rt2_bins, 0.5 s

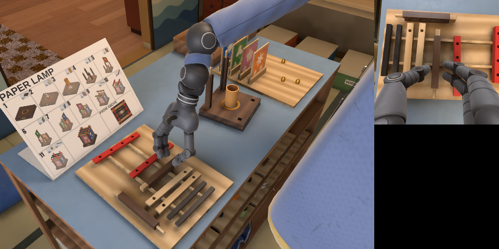R 579 67 75, -9 39 -91, 98 21 0, 28, tips 0 -26 176, 15 24 178, -15 25 178. Base. Camera 29 404 797, 60 -43 -68, -58 -81 0

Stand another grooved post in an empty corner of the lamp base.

0 128 128 106 130 128 128 207 128 128 128 128 128 128 128 128 128 128 128 128
